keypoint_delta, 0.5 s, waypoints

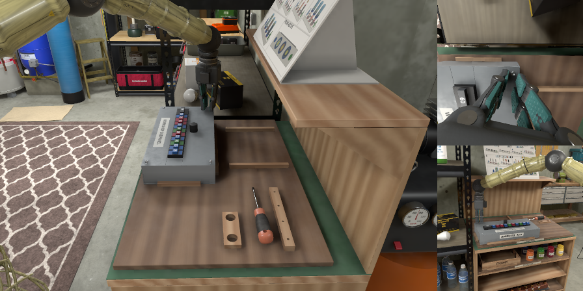R -33 455 1085, 0 100 0, 97 0 -25, 18. Camera 558, 0 50 86, 100 -1 0

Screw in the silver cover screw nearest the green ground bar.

R499471446504500473497501528
